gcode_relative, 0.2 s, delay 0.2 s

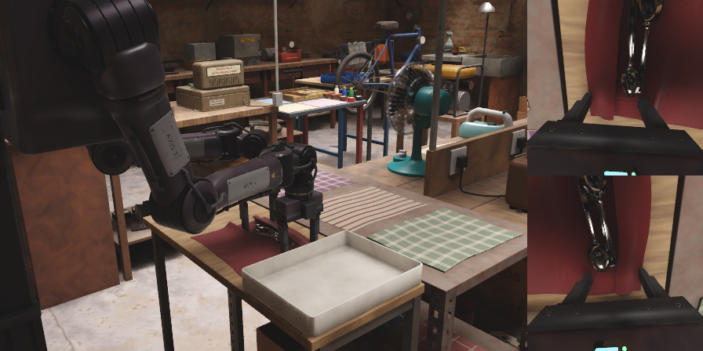R 515 -82 13, 0 0 -100, 100 -1 0, 80. L 524 90 13, 0 -1 -100, -100 1 0, 80. Base. Camera -176 -902 526, 56 77 -30, 80 -59 -3

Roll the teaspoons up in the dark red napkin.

T1 G91 G1 X1.7 Y-0.3 Z0.1 A0.0 B0.0 C0.0 S83.7
T2 G91 G1 X1.8 Y-0.5 Z-0.3 A-0.1 B0.3 C0.0 S83.6
